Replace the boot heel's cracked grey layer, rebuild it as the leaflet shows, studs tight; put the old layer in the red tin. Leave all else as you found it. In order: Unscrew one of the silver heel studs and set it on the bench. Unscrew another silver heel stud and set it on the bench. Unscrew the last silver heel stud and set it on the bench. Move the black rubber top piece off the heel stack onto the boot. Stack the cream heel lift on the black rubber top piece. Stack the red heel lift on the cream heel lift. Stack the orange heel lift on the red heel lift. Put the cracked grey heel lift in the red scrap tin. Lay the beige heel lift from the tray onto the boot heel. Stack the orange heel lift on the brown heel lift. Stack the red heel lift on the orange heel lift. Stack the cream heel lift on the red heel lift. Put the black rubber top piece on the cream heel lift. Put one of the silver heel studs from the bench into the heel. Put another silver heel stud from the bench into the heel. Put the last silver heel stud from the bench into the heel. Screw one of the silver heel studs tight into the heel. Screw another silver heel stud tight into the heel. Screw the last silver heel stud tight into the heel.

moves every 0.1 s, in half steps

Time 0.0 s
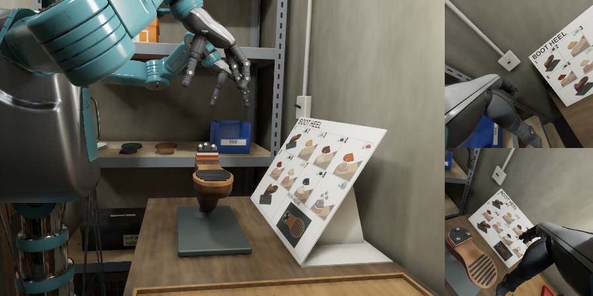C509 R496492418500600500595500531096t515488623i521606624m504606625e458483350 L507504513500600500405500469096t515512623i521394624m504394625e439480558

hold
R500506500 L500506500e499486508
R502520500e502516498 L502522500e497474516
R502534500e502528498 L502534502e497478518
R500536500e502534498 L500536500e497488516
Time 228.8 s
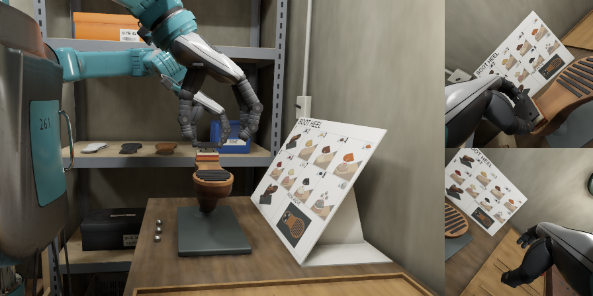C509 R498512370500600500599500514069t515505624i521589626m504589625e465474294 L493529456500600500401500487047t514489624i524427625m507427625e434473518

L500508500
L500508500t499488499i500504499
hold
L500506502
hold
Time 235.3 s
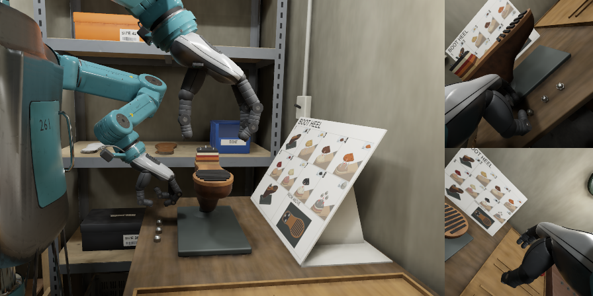C509 R498512370500600500599500514069t515505624i521589626m504589625e465475294 L462568442500600500401500486013t518473606i518433607m506457574e443497508

L502506504
L502516506
L502526504
L500532502e500512496
L500532500500502500500
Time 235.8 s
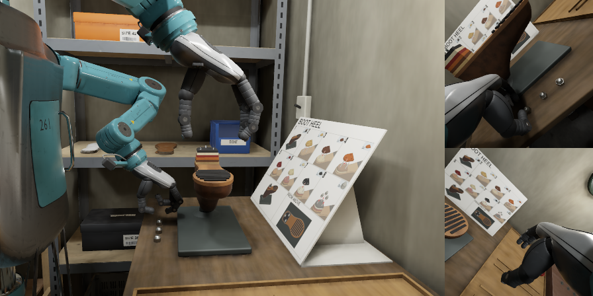C509 R498512370500600500599500514069t515505624i521589626m504589625e465475294 L463574443500600500401500486013t518473606i518433607m506457574e442499508

L500526500
L500522500
L500520500
L500520500
L500516500
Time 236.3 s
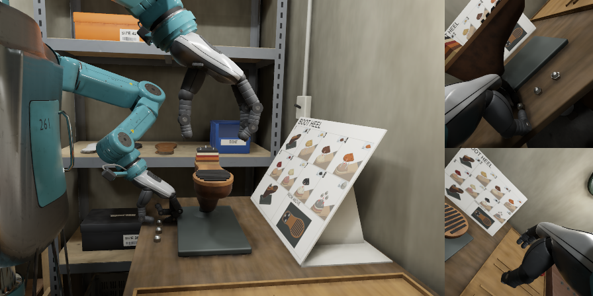C509 R498512370500600500599500514069t515505624i521589626m504589625e465474294 L463579442500600500401500487012t518473606i518434607m506457574e441503507

L500512500
L502510502
Li500498501
Lt500495500i500503501
Li500503501
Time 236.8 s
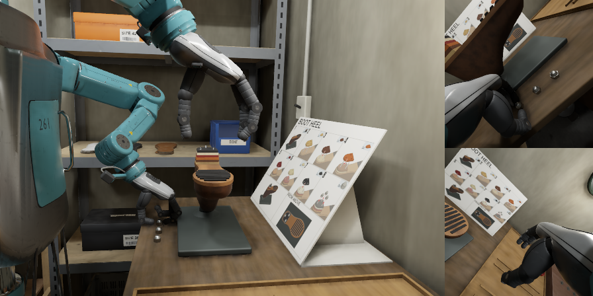C509 R498512370500600500599500514069t515505624i521589626m504589625e465474294 L463580442501600500401501487009t518471606i518437607m506457574e441504507

Li500504501
Lt500497500i500504501
Lt500501500i500500501
Lt500500499i500501499m500500499
Lt500499498i500502498m500500497
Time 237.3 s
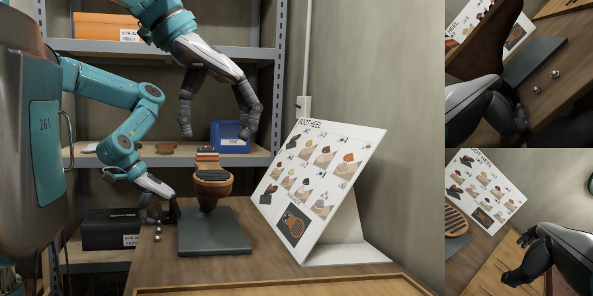C509 R498512370500600500599500514069t515505624i521589626m504589625e465474294 L463580443501600500401501487006t517470606i518440607m506457574e441504507

hold
Lt500497499i500503499m500500497
Lm500500497
Lm500500497
Lm500500497
